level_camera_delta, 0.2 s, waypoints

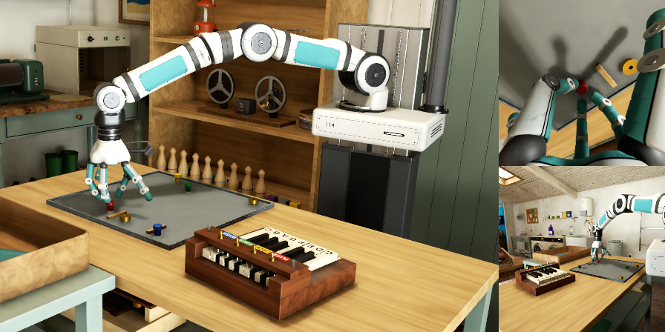R -332 508 1504, 1 100 0, -69 0 -73, 28, tips 0 -22 146, 112 -37 129, 13 18 147, -13 18 147, -113 -37 129. Base. Camera 1358, 1 26 96, 100 -5 0

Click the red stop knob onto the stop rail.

R499506500500500500501t500500501i500500500m500500500r500500500l500500500 B500500500
